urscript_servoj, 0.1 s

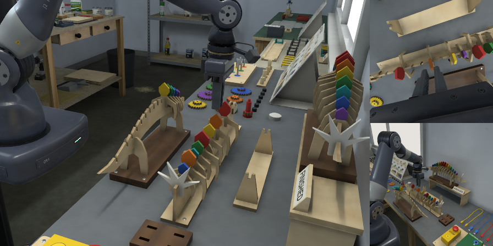R joints -26 40 74 0 65 26, 517 220 166, 0 0 -100, 0 -100 0, 15. Torso joints 505. Base. Camera 721 -600 491, -30 86 -42, 94 35 4
servoj([-0.4484, 0.7041, 1.2977, -0.0032, 1.1379, 0.4456])
rq_move(221)
set_torso([0.505])
set_base([0.000, 0.000, 0.0000])

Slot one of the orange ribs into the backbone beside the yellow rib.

servoj([-0.4491, 0.7261, 1.3132, -0.0033, 1.1011, 0.4465])
set_base([0.000, 0.000, -0.0001])
